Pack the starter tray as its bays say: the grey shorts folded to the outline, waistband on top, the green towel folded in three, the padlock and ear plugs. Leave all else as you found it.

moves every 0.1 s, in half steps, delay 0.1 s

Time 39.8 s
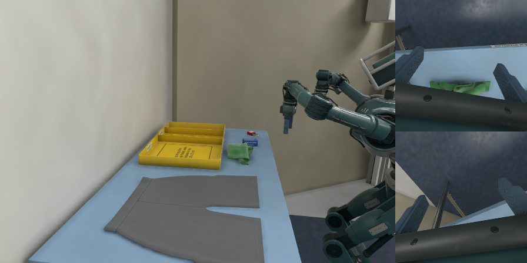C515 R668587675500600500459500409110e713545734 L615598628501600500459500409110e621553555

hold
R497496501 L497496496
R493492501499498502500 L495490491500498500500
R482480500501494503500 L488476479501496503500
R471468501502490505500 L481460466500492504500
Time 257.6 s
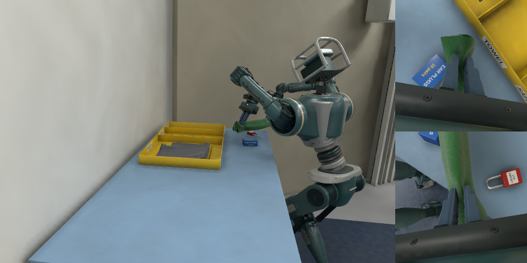C515 R611608729461587471441500581010e706552754 L564607697457585468441501581010e555534653

R470496492499508502500 L463496502499508502500
R466494493499510502500 L458496504499510502500
R461494493499510502500 L453494506500510500500
R458494491499512502500 L451494505502510501500
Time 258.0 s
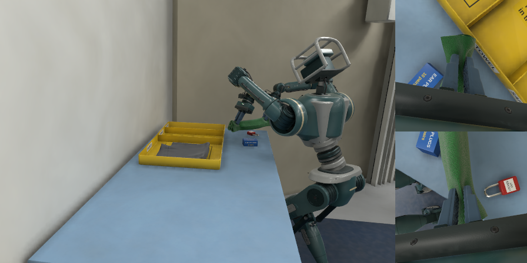C515 R604607728458587473445500584010e701550754 L557607697456585470445501584010e552535650

R459496489499512502500 L448496506502512501500
R459496489499512502500 L448496506499512502500e488500483
R458498491499510502500 L448496506499512502500e490502484
R458498491499512502500 L447496508500512500500e488504483
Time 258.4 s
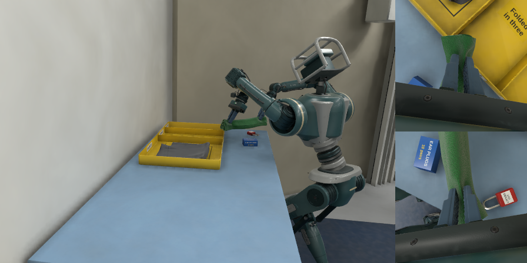C515 R596606726455586475452500587010e693548754 L546606698454585474452500587010e548536646

R459498489499512502500 L447498508500512500500
R456496490499512502500 L447498508500512500500
R456498490500512500500e460482485 L449498509499512502500
R457500488500512500500e459482483 L449498509501512503500
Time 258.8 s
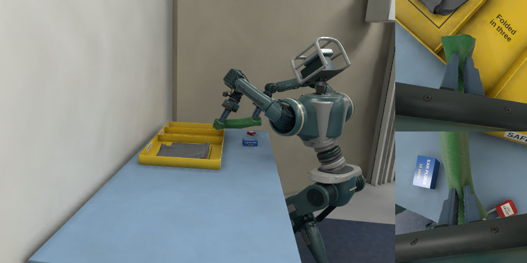C515 R586605723453585478458500591010e685546752 L535606700452585478459500591010e546537643

R457498488499512502500e461486484 L450498507501512503500
R459498489499512502500e463490485 L447498508500512500500
R458498491499512502500e461488484 L448498511500512500500e485518490
R456498490499512502500 L449498509499512502500e480526491
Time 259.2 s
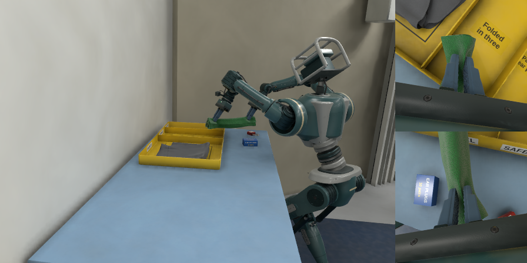C515 R577605721450585482465500594010e676543749 L525605702450585482466500594010e543539641

R457498488499512502500 L449498509499512502500
R457500488499514502500 L449498509500512500500
R456500490499514502500 L448498511500512500500
R456500490500512500500 L448500511499512502500
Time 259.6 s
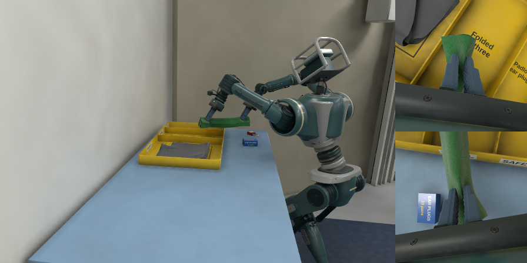C515 R568605719448584485473500596010e667542744 L514605704448585486473500596010e540543639

R456500490500512500500 L448500511499512502500
R456500490499512502500 L448500511499514502500
R453502491501512503500 L449500513502514501500
R453502491502514501500 L449502513501512503500
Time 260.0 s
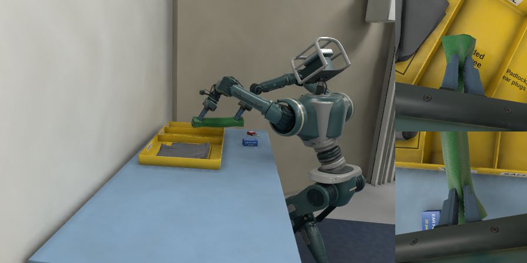C515 R558605716446584489481500598010e659541739 L503605706447584490482500598010e539546639

R453502491500514500500 L447504513499512502500
R453502491499512502500 L449504513499514502500e490526506
R453506491499512502500 L449504513500514500500
R452506490499514502500 L448504511500512500500
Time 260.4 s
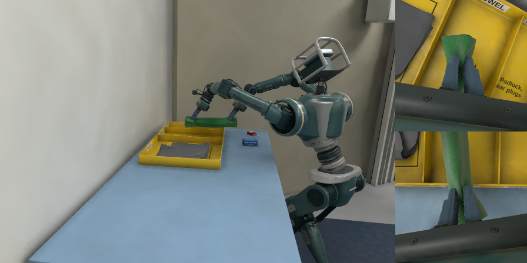C515 R548605715445583494489500599010e650542733 L492606709446584494490500600010e537550640

R454506489500514500500 L449504513501512503500
R455506492500512500500 L451506514501512503500
R455506492499512502500 L452506512499512502500
R457510493500512500500 L454510513500512500500
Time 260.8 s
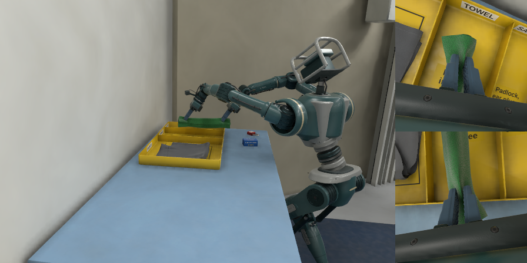C515 R538607712444583499498500600010e641546726 L482607712446584499498500600010e537554642

R460514492500512500500 L458512513500512500500
R463516493500510500500 L462516511501510503500
R468518493500510500500 L466518510501510503500
R473518496500508500500 L471518510500508500500
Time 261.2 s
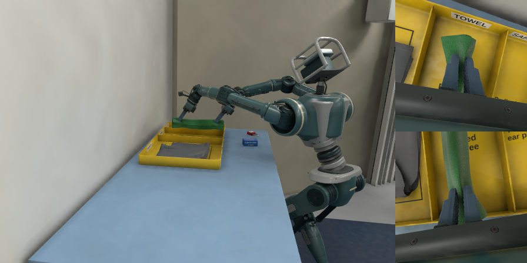C515 R529609711443582503505500600010e633551719 L473609714446584503505500600009e537559647

R478518496500506500500 L474514508500506500500
R483514499500506500500 L480512506499506502500
R487510498 L485510504
R492506498e493520497 L490508502500504500500
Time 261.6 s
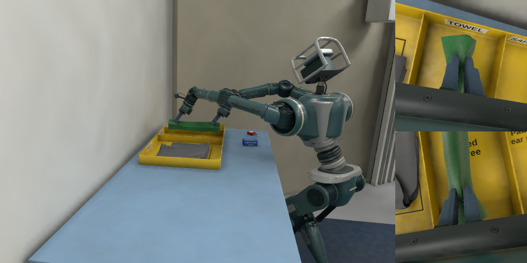C515 R523612710443582506510500600010e629556714 L468612716446584505510500600009e539563651

R496504498e496520503 L494504504
L496500503
R502502501500502500500
hold
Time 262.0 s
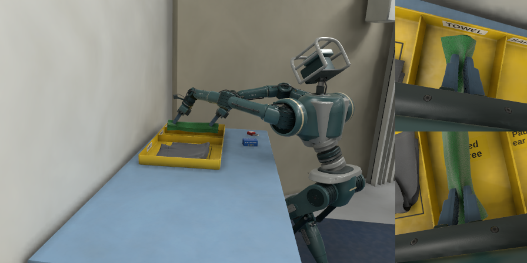C515 R522613710443582506510500599010e627560713 L466613716446584506511500599009e539565652

hold
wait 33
L498502499
R503502504
R503504504 L498504499
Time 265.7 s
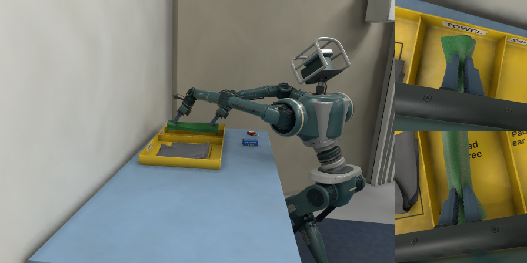C515 R522613710442581506511500599010e628559713 L466613716446584506511500599009e539565652

R502508505 L499506502
R502510505499500497500 L499510502502500501500
R501512507 L499512502
R501512507 L500514500
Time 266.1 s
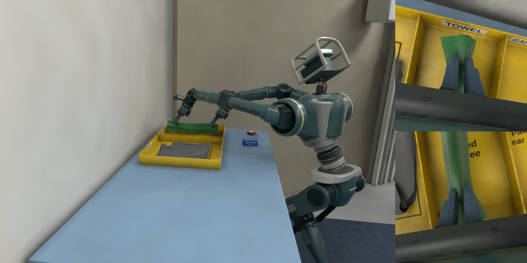C515 R522615711443582506510500599010e627561714 L466615716446584506511500599009e539566652

R501514507 L499514502499498502500
R501514507 L499514502
R501514507500500500500 L499514502
R500514504 L498514499
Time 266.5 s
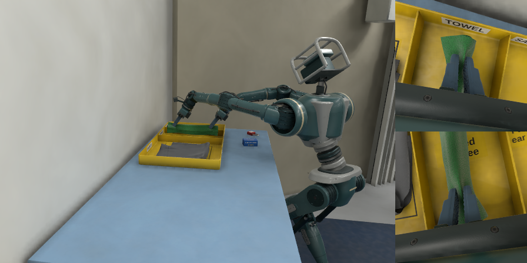C515 R521618712443582506510500599010e627563714 L466618717445584505510500600009e539567653

R500514504 L500514500
R500514504498500499500 L499514502500500500500
R501514503 L499514502
R501514503 L499514502
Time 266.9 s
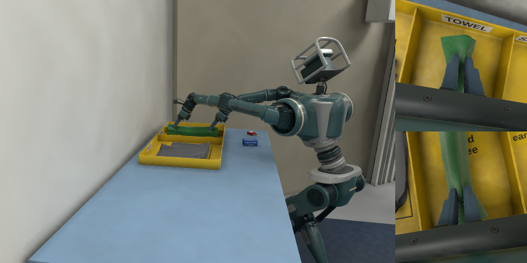C515 R521621713443582505509500600010e627565714 L466621717445584505509500600009e539569653

R500514500501500498500 L500514500
R500514500 L500516500
R501514498 L500516500500500500500
R502514501 L500514500
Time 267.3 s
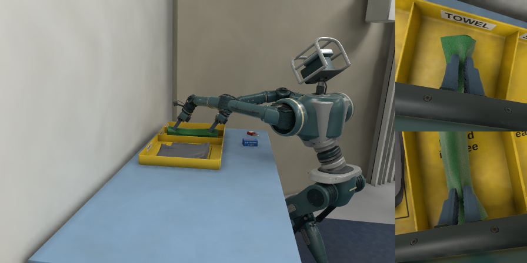C515 R521624713444583505509500600010e626567714 L466624717445584505509500600009e539570654

R502514501 L499512502
R499514502 L499514502
R500514500e500518504 L500514500
R500514500e502516505 L500514500
